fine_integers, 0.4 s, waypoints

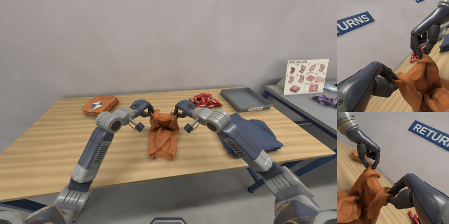R 581 -48 983, 45 32 -83, 68 48 56, 0, tips 16 37 125, 24 50 126, 7 52 126, -10 43 56, -22 42 51. L 589 99 983, 49 -27 -83, -73 40 -56, 0, tips 17 -40 124, 25 -55 125, 6 -47 124, -10 -43 56, -22 -42 51. Base. Head 0 40. Camera 127 -1 1385, 76 0 -65, 0 -100 0
58085,-4761,98284,12701,24678,7490,0,1551,3671,12544,2414,5031,12575,673,5187,12570,-989,4326,5590,-2175,4151,5072,58875,9854,98300,-14030,23681,-7209,0,1734,-3990,12415,2474,-5464,12522,561,-4700,12375,-1027,-4318,5584,-2203,-4174,5060,0,0,0,-13,7005

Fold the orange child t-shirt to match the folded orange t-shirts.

57398,-4698,98689,12665,24628,7509,0,2081,8187,9971,1729,2907,11508,368,3112,11240,-1001,4351,5578,-2136,4150,5068,58197,9922,98715,-13987,23612,-7268,0,2087,-7771,10185,1895,-3451,11507,390,-3185,11317,-1065,-4269,5550,-2161,-4174,5050,-5836,206,30,-13,7010
